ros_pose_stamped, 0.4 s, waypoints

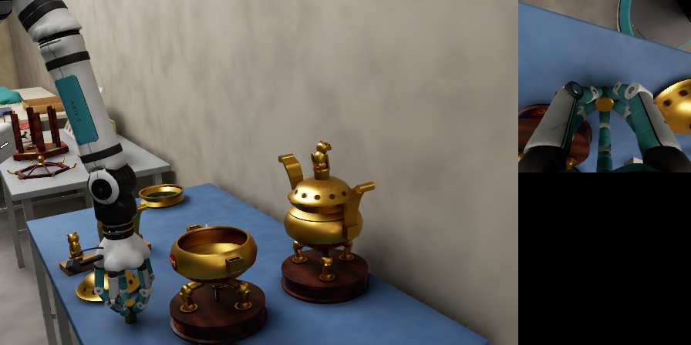R 458 -147 39, 0 0 -100, 26 97 0, 25, tips 0 -20 146, 19 -6 146, 12 17 146, -12 17 147, -19 -6 146. Base. Camera 674 -1169 587, 5 96 -28, 100 -7 -6
pose: {position: {x: 0.4578, y: -0.1470, z: 0.0390}, orientation: {x: -0.132, y: -0.991, z: 0.000, w: 0.000}}
gripper: {position: 0.0247}
thumb: {thumb_x: 0.0000, thumb_y: -0.0202, thumb_z: 0.1461}
index: {index_x: 0.0192, index_y: -0.0064, index_z: 0.1461}
middle: {middle_x: 0.0119, middle_y: 0.0166, middle_z: 0.1458}
ring: {ring_x: -0.0120, ring_y: 0.0166, ring_z: 0.1466}
little: {little_x: -0.0194, little_y: -0.0063, little_z: 0.1465}
base: {forward: 0.0000, left: 0.0000, turn_left: 0.000}

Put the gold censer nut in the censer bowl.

pose: {position: {x: 0.4578, y: -0.1470, z: 0.0990}, orientation: {x: -0.133, y: -0.991, z: 0.002, w: -0.004}}
gripper: {position: 0.0102}
thumb: {thumb_x: 0.0000, thumb_y: -0.0113, thumb_z: 0.1421}
index: {index_x: 0.0073, index_y: -0.0025, index_z: 0.1395}
middle: {middle_x: 0.0047, middle_y: 0.0067, middle_z: 0.1393}
ring: {ring_x: -0.0039, ring_y: 0.0057, ring_z: 0.1397}
little: {little_x: -0.0067, little_y: -0.0025, little_z: 0.1396}
base: {forward: -0.0001, left: -0.0001, turn_left: 0.000}
